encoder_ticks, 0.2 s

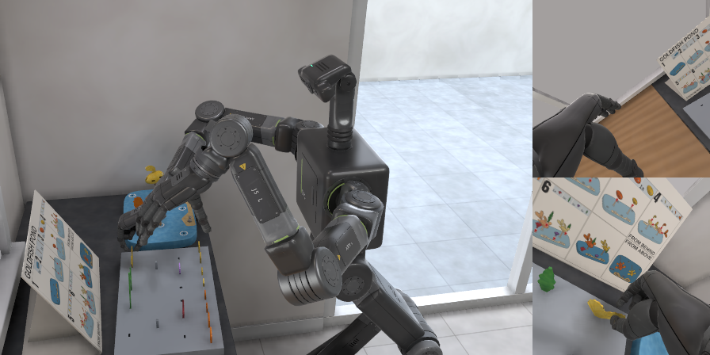R joints 94 39 -113 100 -138 59 -91, 563 -178 83, 9 0 -100, 99 -11 9, 7, tips 15 31 124, 16 62 126, 6 44 74, -10 40 66, -22 39 59. L joints 100 55 -38 89 72 -115 23, 455 381 482, 0 0 -100, -100 0 0, 96, tips 15 12 123, 21 -106 124, 4 -106 125, -13 -107 122, -28 -104 102. Torso joints 300. Base. Camera 500 1346 1089, -20 -87 -46, -98 20 3
3121,2496,758,3188,474,2714,1012,7,15,31,124,16,62,126,6,44,74,-10,40,66,-22,39,59,3182,2673,1610,3065,2864,735,2308,96,15,12,123,21,-106,124,4,-106,125,-13,-107,122,-28,-104,102,300,0,0,2048

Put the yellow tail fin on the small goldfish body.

3094,2495,753,3185,424,2709,1041,0,15,36,124,16,55,126,6,44,73,-10,40,66,-21,39,59,3182,2673,1610,3065,2864,735,2308,96,15,12,123,21,-106,124,4,-106,125,-13,-107,122,-28,-104,102,300,0,0,2048
